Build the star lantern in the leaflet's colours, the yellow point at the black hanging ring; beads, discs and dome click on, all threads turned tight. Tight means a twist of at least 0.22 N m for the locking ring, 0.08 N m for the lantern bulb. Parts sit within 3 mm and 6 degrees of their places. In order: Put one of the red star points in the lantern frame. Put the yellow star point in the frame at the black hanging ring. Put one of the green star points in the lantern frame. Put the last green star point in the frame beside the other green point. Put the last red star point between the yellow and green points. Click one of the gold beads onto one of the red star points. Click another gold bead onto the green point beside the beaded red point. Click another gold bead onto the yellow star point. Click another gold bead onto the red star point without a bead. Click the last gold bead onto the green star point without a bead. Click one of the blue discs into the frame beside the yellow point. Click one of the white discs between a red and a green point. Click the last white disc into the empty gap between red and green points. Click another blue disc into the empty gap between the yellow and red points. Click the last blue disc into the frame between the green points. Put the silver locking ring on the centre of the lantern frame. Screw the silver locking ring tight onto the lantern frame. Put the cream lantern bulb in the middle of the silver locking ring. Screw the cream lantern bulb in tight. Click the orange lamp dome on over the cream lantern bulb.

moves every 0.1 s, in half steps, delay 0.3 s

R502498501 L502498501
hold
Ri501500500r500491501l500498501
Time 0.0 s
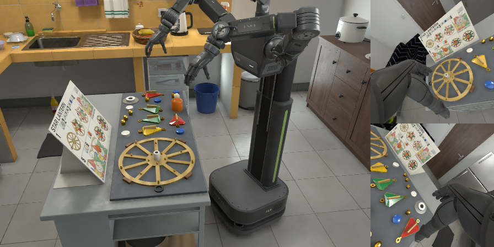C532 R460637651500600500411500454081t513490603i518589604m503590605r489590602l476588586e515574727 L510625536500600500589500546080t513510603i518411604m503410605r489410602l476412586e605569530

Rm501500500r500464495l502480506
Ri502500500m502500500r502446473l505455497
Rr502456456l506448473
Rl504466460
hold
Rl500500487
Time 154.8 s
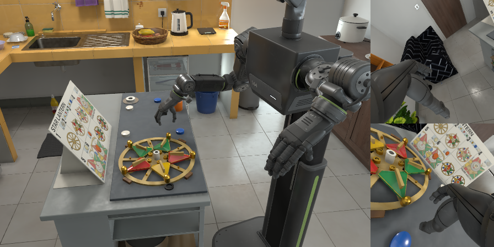C532 R476688563500600500404500471053t512506604i520572605m505572605r492534556l482533550e564654601 L553602378500600500593500537080t513510603i518411604m503410605r489410602l476412586e648570400

R462504681
R463506679
R461508678
R463512679
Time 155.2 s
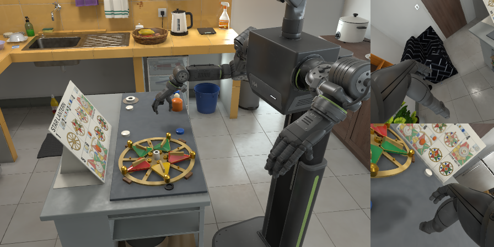C532 R470688590500600500404500471053t512506604i520572605m505572605r492534556l482533550e565644611 L553602378500600500593500537080t513510603i518411604m503410605r489410602l476412586e648570400

R462516677
R465520669
R468524654
R475530620
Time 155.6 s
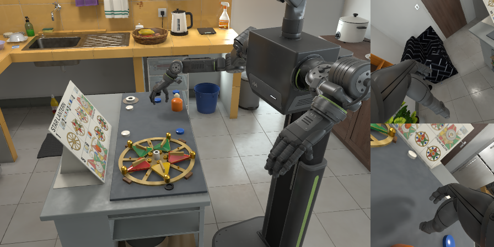C532 R464690618500600499404500471053t512506604i520572605m505572605r492534556l482533550e559637616 L553602378500600500593500537080t513510603i518411604m503410605r489410602l476412586e648570400

R484532585
R492524548
hold
hold
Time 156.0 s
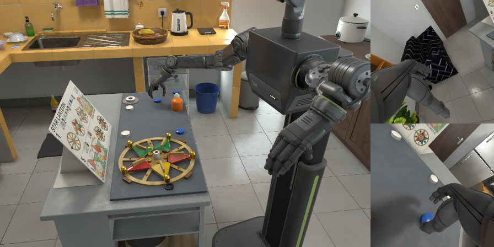C532 R459694641500600499404499471053t512506604i520572605m505572605r492534556l482533550e545634616 L553602378500600500593500537080t513510603i518411604m503410605r489410602l476412586e648570400

R502502501
hold
hold
R501512498t500503500i500497500m500497500
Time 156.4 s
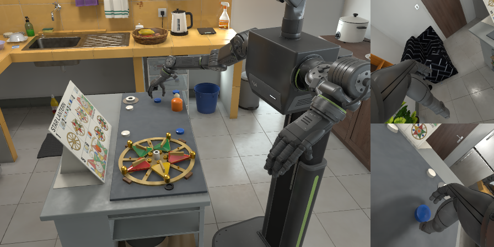C532 R458696645500600500404500471053t512506604i520572605m505572605r492534556l482533550e539634615 L553602378500600500593500537080t513510603i518411604m503410605r489410602l476412586e648570400

R501522498t500506500i500495500m500495500
R501532498
R501534498t500505500i500495500m500495500
R501526498t500504500i500495500m500495500
Rt500504500i500495500m500495500
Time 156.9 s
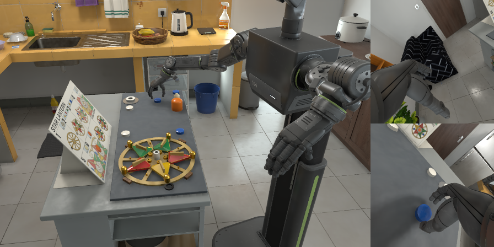C532 R458697645500600500404500471049t513509604i520570605m505570605r492534556l482533550e538634614 L553602378500600500593500537080t513510603i518411604m503410605r489410602l476412586e648570400

Rt500504500i500495500m500495500
Rt500504500i500495500m500501500
Rt500499500i500497500m500501500
Rt501508499i500497499m500496499r500500499l500500499
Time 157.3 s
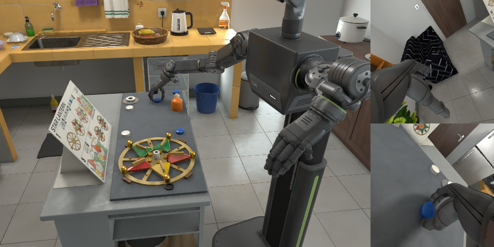C532 R458702645500600500404500471037t513514604i520564605m505564605r492534556l482533550e536636612 L553602378500600500593500537080t513510603i518411604m503410605r489410602l476412586e648570400

Rt501516497i499493498m500492498r500500497l500500498
Rt501513498i499495499m500494499l501500498
Rt501514498i499493499m500494499l501500498
Rt501514497m500493498r500500498l501501498
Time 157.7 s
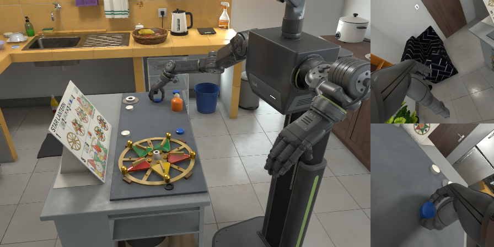C532 R458702645500600500404500471036t512514604i520561606m505563605r492534556l482533550e535636612 L553602378500600500593500537080t513510603i518411604m503410605r489410602l476412586e648570400

Rt501516496i499490498m500491497r500500498
Rt501517496r500500498l500500498
Rm500491498r500500498l500500498
Rt502518496i499490498m500491498r500500498
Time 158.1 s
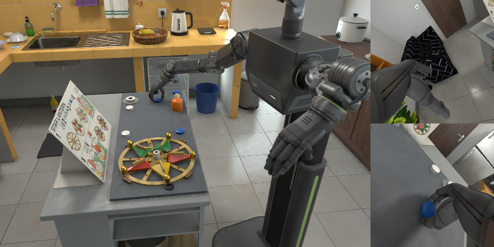C532 R458702645500600500404500471033t513517604i520561605m505562605r492534553l483533547e535636612 L553602378500600500593500537080t513510603i518411604m503410605r489410602l476412586e648570400

Rr500500498l500500498
R504498498r500501498
Rt502519495m500490497l500501498
Ri498489497
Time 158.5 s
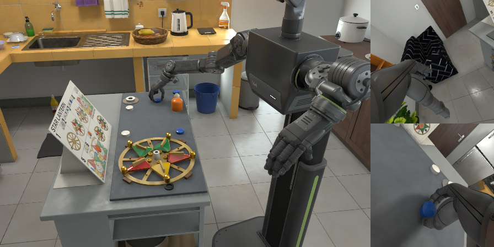C532 R458702645500600500404500471032t512517604i520561605m505562605r492534550l482534545e535636612 L553602378500600500593500537080t513510603i518411604m503410605r489410602l476412586e648570400

Rt502520495r499501499
hold
hold
R501482496t502522495i499489498m500489497r500501499
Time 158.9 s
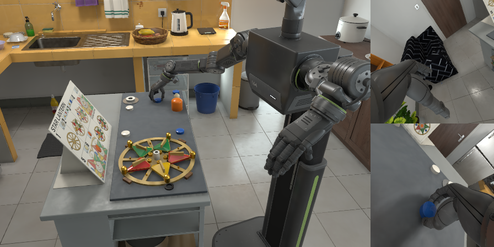C532 R458702645500600500404500471032t512517604i520561605m505562605r492534548l482535543e536636612 L553602378500600500593500537080t513510603i518411604m503410605r489410602l476412586e648570400

R501462488500496500500t503522494
R502442458500484500500i498488497
R504432421500470500500
R506436379500456500500
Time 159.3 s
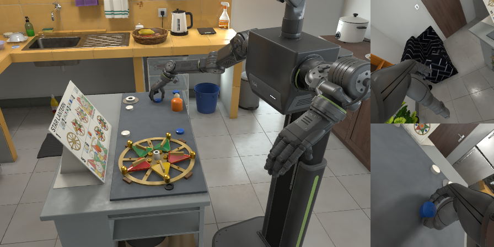C532 R458702645500600500404500471032t512517604i520560605m505561605r491535547l482535543e536636613 L553602378500600500593500537080t513510603i518411604m503410605r489410602l476412586e648570400

R506444350500444500500
R506456331498438499500
R507464322498434499500
R507472320497432498500
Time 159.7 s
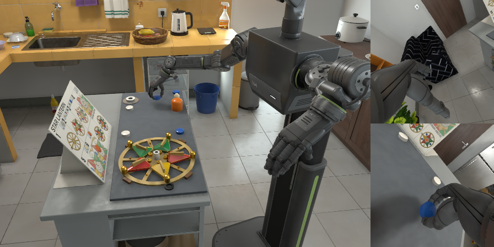C532 R458693636500600501408500460031t513517604i520560605m505561605r491536547l482535543e544635616 L553602378500600500593500537080t513510603i518411604m503410605r489410602l476412586e648570400

R507476320496432499500
R507480320496432499500e462502489
R505484319497432501500
R506488317497430501500t501522494i499488497e434492483
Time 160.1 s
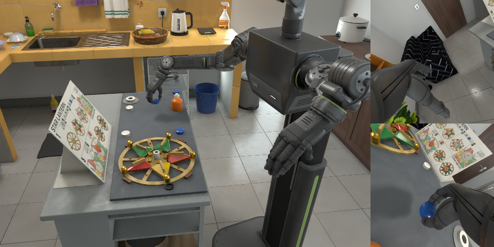C532 R459687610500600502426501433031t513517604i520560605m505561605r491536547l482535543e547635616 L553602378500600500593500537080t513510603i518411604m503410605r489410602l476412586e648570400

R506490317498430499500e424494474
R505492319498432499500e413494464
R507494320498432499500e405498452
R507498320497432501500e398496440
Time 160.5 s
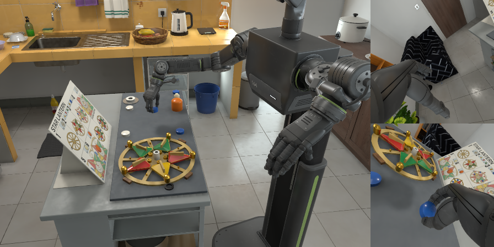C532 R459684582500600501454501411031t513517604i520560605m505561605r491536547l482535543e540635614 L553602378500600500593500537080t513510603i518411604m503410605r489410602l476412586e648570400

R507500320497432501500e393494427
R504502320497432501500e390490413
R504504320499432502500e388488397
R504508320499432502500e389482381
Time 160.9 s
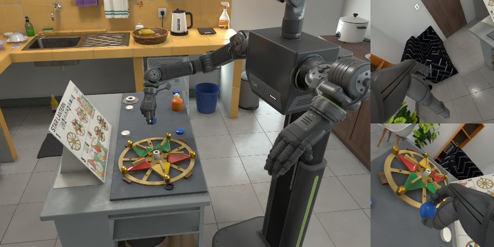C532 R460684554501600501489501401031t513517604i520560605m505561605r491536547l482535543e526635608 L553602378500600500593500537080t513510603i518411604m503410605r489410602l476412586e648570400

R504512320499432502500e391476363
R504516323499432502500e398468346
R503520325499434502500e410462328
R503528336499438502500e429462314
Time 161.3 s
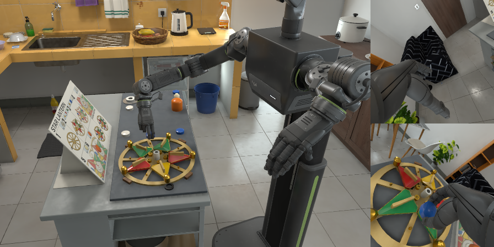C532 R461685526501600500525500403031t513517604i520560605m505561605r491536547l482535543e509634593 L553602378500600500593500537080t513510603i518411604m503410605r489410602l476412586e648570400

R501536354501444503500e456470310
R501540390499458504500e481486336
R501540426499472504500e500498373
R502528461
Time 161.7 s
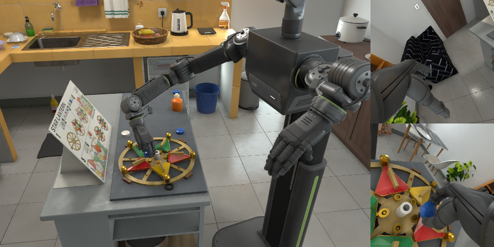C532 R461689499501600500557499418031t513517604i520560605m505561605r491536547l482535543e495629568 L553602378500600500593500537080t513510603i518411604m503410605r489410602l476412586e648570400

hold
hold
R501502503500498500500
hold
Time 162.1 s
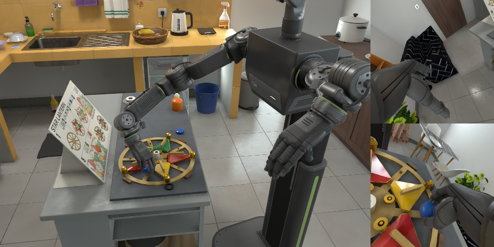C532 R461695484500600500572500430031t513517604i520560605m505561605r491536547l482535543e493627546 L553602377500600500593500537080t513510603i518411604m503410605r489410602l476412586e648570400

hold
hold
hold
hold
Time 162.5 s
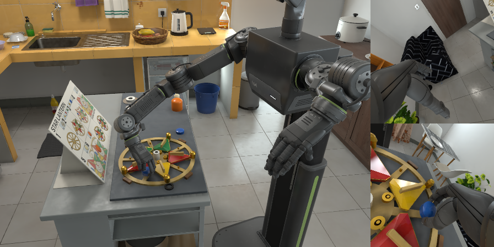C532 R461696483500600500573500431031t513517604i520560605m505561605r491536547l482535543e493628544 L553602378500600500593500537080t513510603i518411604m503410605r489410602l476412586e648570400

hold
R502498504
R503498507
Rm499488496
hold
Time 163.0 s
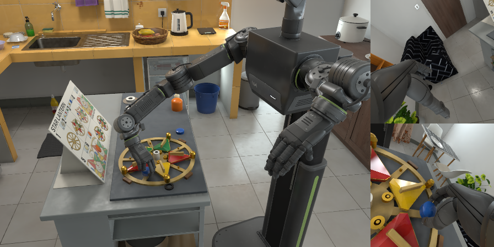C532 R461696483500600500573500431031t513517604i520560605m505561605r491536547l482535543e493628544 L553602378500600500593500537080t513510603i518411604m503410605r489410602l476412586e648570400

hold
hold
R499500502
R496502502
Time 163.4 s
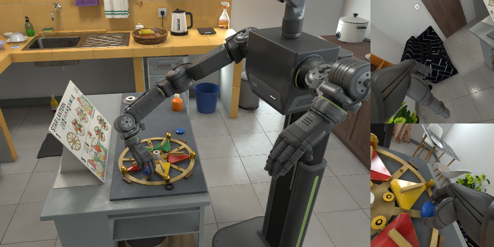C532 R461696484500600500573500431031t513517604i520560605m504561605r491536547l482535543e493628545 L553602378500600500593500537080t513510603i518411604m503410605r489410602l476412586e648570400

R496504502
R498504503
R499506504
R502506504
R502508504
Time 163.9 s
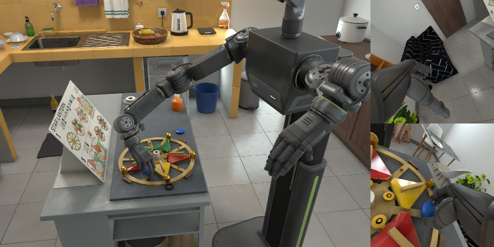C532 R461697484500600500573500431031t513517604i520560605m504561605r491536547l482535543e493628544 L553602378500600500593500537080t513510603i518411604m503410605r489410602l476412586e648570400

R502508504
R501506503
hold
R502500501
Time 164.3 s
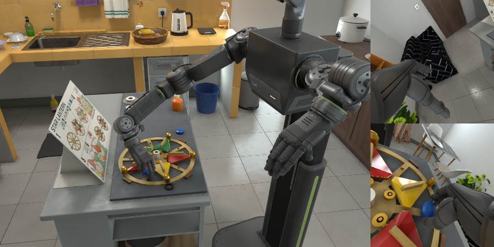C532 R461698484500600500573500431031t513517604i520560605m504561605r491536547l482535543e493628543 L553602378500600500593500537080t513510603i518411604m503410605r489410602l476412586e648570400

hold
hold
hold
R502504504t503527492i498486497m501487495
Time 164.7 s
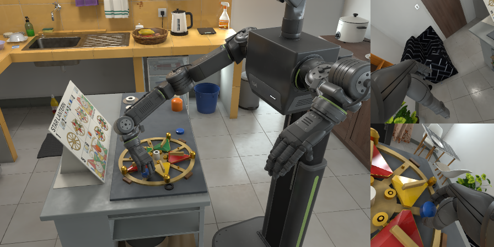C532 R460699484500600500573500431031t513517604i520560605m504561605r491536547l482535543e494628542 L553602378500600500593500537080t513510603i518411604m503410605r489410602l476412586e648570400

R502508504t505539483i497479493m500480491
R502512504t505541481i497478492m500479490
R502512501t505542480i497476492m499478490
R502514501
R501516503
R501520503
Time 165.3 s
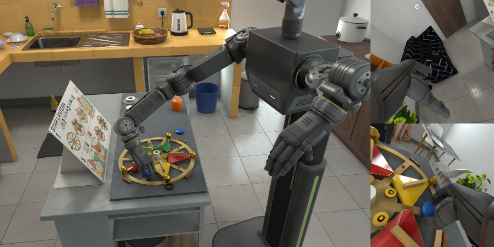C532 R461700484500600500573500431030t513518604i519560605m505560605r491536547l482535543e494629541 L553602378500600500593500537080t513510603i518411604m503410605r489410602l476412586e648570400

R501524503
hold
Rm502480492
hold
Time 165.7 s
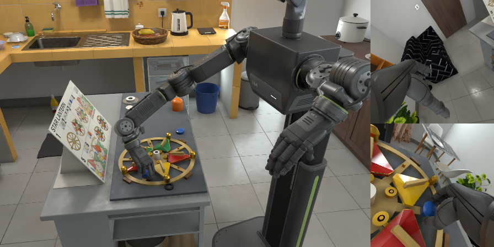C532 R461701484500600500573500431030t513518604i518560605m502560604r491536547l482535543e495629539 L554602378500600500593500537080t513510603i518411604m503410605r489410602l476412586e648570400

hold
hold
hold
R504508505t503533487i499482495m500485495
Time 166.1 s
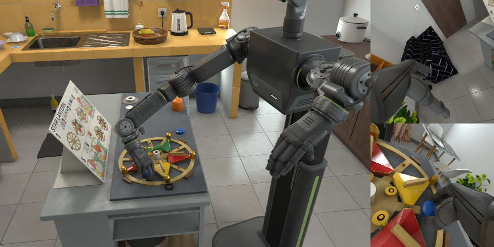C532 R460701484500600500573500431029t514518604i518560605m504559604r491536547l482535543e495629538 L554602378500600500593500537080t513510603i518411604m503410605r489410602l476412586e648570400

R504498505t501512498i500494499m500495499
R502496504t500499500i500501500m500501500
R502494504t500499500
R502492504t500499500i499502500m500502500
R504488505t500499500i499502500m500502500
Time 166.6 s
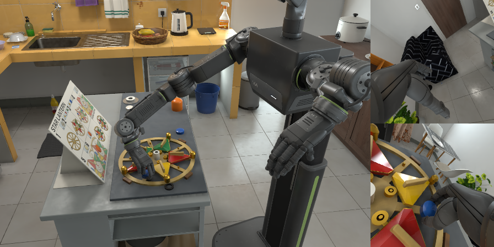C532 R460701484500600500573500431030t514517604i519560605m503559604r491536547l482535543e495629539 L554602378500600500593500537080t513510603i518411604m503410605r489410602l476412586e648570400

R504474505t500494499i500505500m500505500r500499501l500500501
R500458507499502502500t499489500i501510500m501513501r500498503l501498502e484478535
R493438522499510502500i501510500m502513501r500499505l500499503e475466563
R482428546500520500500t499495500i501505500m501507501r500499504l501498504e476460587
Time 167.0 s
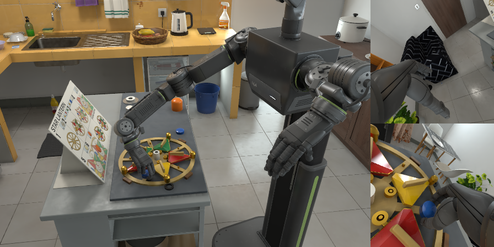C532 R460700484500600500573500431036t514514605i518563605m504562604r491536547l482535543e494629541 L553602378500600500593500537080t513510603i518411604m503410605r489410602l476412586e648570400

R468434584499538497500t499500500m501500500l500499505e484464619
R452448619499554497500t500502500r500500502
R441466643498566499500r500500502
R437478653498570499500t500501500
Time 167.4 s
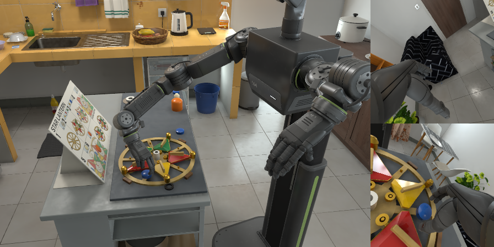C532 R459693486499600500570501429057t513504604i519573606m505574605r492534551l482533546e491625549 L553602377500600500593500537080t513510603i518411604m503410605r489410602l476412586e648570400

R435488656498572499500r500500502l500500501
R432494657500572500500
R432502657500572500500
R432508657500572500500r500500501
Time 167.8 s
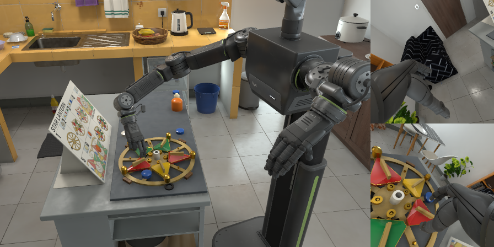C532 R451686505500600500545500411054t513506604i520573606m505572605r492534554l482532549e492621571 L553602378500600500593500537080t513510603i518411604m503410605r489410602l476412586e648570400

R432514657500572500500
R435520653500572500500e527494549
R439532642502566501500e522500532
R448540626502558501500e514506514
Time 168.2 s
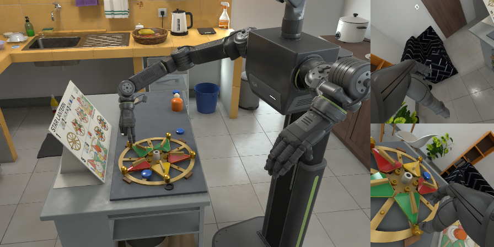C532 R441686528500600500508500400054t513506604i520573606m505572605r492534555l482532550e497620586 L553602378500600500593500537080t513510603i518411604m503410605r489410602l476412586e648570400

R461546594502544501500
R475544563502528501500
R488534533502516501500
hold
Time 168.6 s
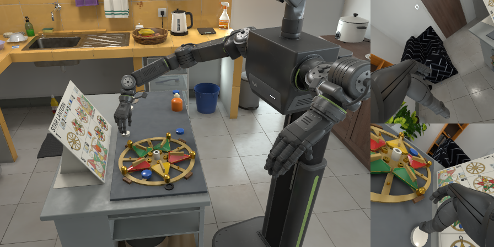C532 R432689548501600499476500403054t513506604i520573606m505572605r492534555l482532550e501620592 L553602378500600500593500537080t513510603i518411604m503410605r489410602l476412586e648570400

hold
hold
hold
hold
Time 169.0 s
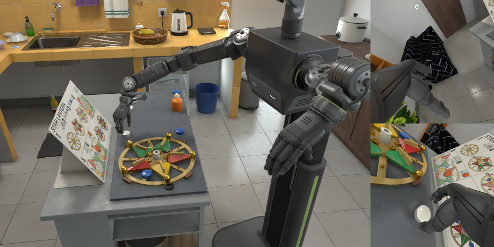C532 R427696559501600500460500408054t513506604i520573606m505572605r492534555l482532550e501623591 L553602378500600500593500537080t513510603i518411604m503410605r489410602l476412586e648570400

hold
R501498498
hold
R502498497
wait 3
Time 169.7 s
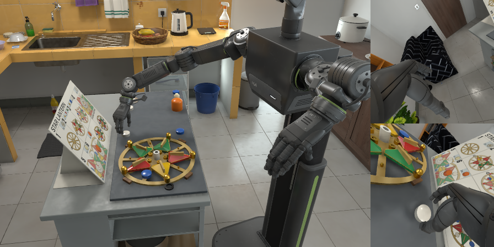C532 R427696559500600500460500408054t513506604i520573606m505572605r492534555l482532550e501623591 L553602378500600500593500537080t513510603i518411604m503410605r489410602l476412586e648570400

R502510504t500503500i500498500m500497500
R502522504t500505500i500496500m500495500
R502532504t500505500i500496500m500495500
R502534501t500505500i500496500m500495500
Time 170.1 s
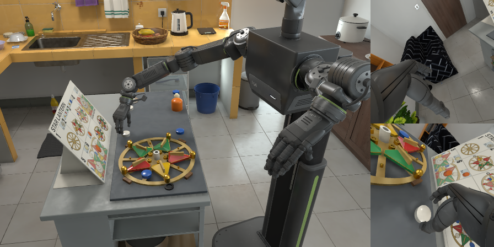C532 R427696558500600500460500408054t513506604i520573606m505572605r492534555l482532550e501623591 L553602378500600500593500537080t513510603i518411604m503410605r489410602l476412586e648570400

R502526501t500504500i500496500m500495500
Rt500504500i500495500m500495500
Rt500504500i500495500m500495500
Rt500504500i500495500m500495500
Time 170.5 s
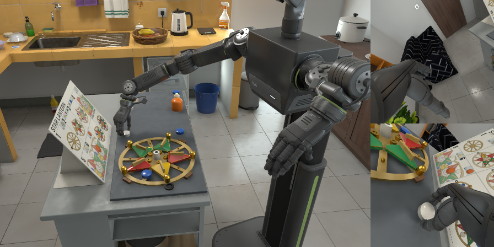C532 R427701559500600500460500408043t513512604i520568606m505566605r492534555l482532550e500625588 L553602378500600500593500537080t513510603i518411604m503410605r489410602l476412586e648570400

Rt500499500i500494500m500500499
Ri500497500m500501500
Rt500509499i500497499m500496499r500500499l501501499
Rt501519496i499494498m500491498r500500497l501500498
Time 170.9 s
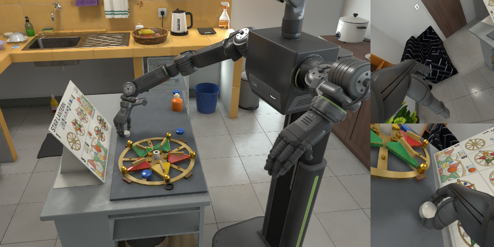C532 R427702559500600500460500408035t513514605i520563606m505562606r492534555l482532550e500626586 L553602378500600500593500537080t513510603i518411604m503410605r489410602l476412586e648570400

Rt501515498i500495499m500493499
Rt501514497i499493499m500493498l501500498
Rt501515497m500492498r500500498l501500498
Rr500500498
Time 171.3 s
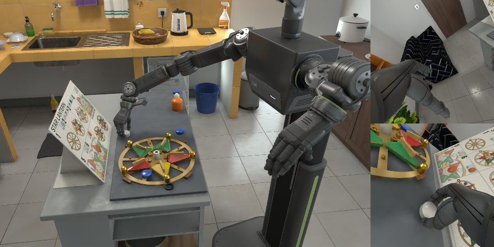C532 R427702559500600500460500408032t513516604i520561605m505561605r492534554l482533549e500626586 L553602378500600500593500537080t513510603i518411604m503410605r489410602l476412586e648570400

Rr500500498l500500498
Rr500500498l500500498
R502496501
R503484499r500500498l500500498
R505466496499498502500
R509444479499492502500
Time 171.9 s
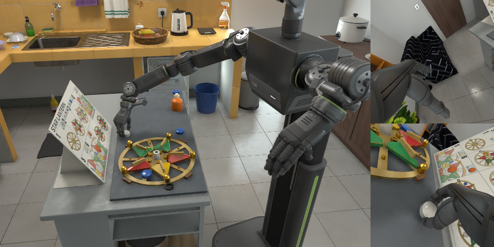C532 R427702559500600500460500408032t513516604i520561605m506561605r492534551l483533546e500626586 L553602378500600500593500537080t513510603i518411604m503410605r489410602l476412586e648570400

R514430457500486500500
R525428423500476500500r500501499l500501499
R531434391500466500500e484470499
R539452368500458500500t501517496i499492498m499491497e479484477
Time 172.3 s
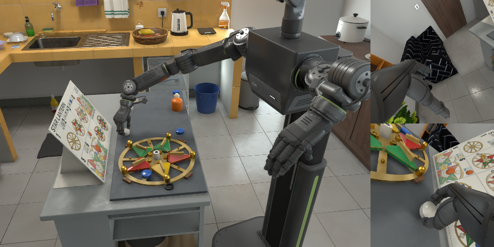C532 R427700558500600500460500408032t513516604i520561605m506561605r492533549l482533544e501624590 L553602378500600500593500537080t513510603i518411604m503410605r489410602l476412586e648570400

R541468355498454499500t502519496i499490498m499490497r499501499l500501500e470492454
R544490350498454499500t502521494i499489497m499489496
R542506353498454499500t501514497i499493499m500493498
R541526366500458500500r500501499l500501500
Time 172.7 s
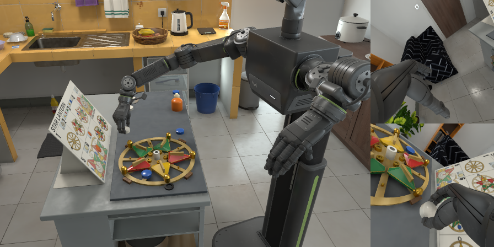C532 R431688544499600500475500403032t513517604i520561605m505561605r492534548l482534543e500620591 L553602378500600500593500537080t513510603i518411604m503410605r489410602l476412586e648570400

R535538386500464500500
R525546418500474500500
R517546449500484500500t501517496i500492498m500492497
R509532475t501519496i499491498m500491497
